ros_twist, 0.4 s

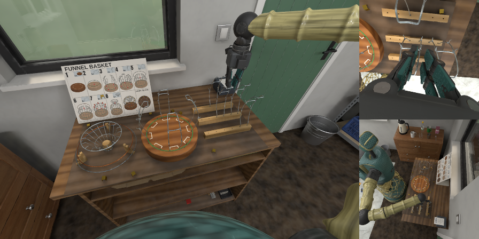R 702 -347 1084, -3 0 -100, -11 -99 0, 17. Base. Head -9 44. Camera 131 -14 1458, 71 -11 -70, -16 -99 0

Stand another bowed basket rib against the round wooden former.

twist: {linear: {x: 0.001, y: -0.001, z: -0.026}, angular: {x: 0.00, y: 0.00, z: 0.00}}
gripper: {position: 0.017}
cmd_vel: {linear: {x: 0.000, y: 0.000}, angular: {z: 0.000}}
head: {pan: 0.00, tilt: 0.00}
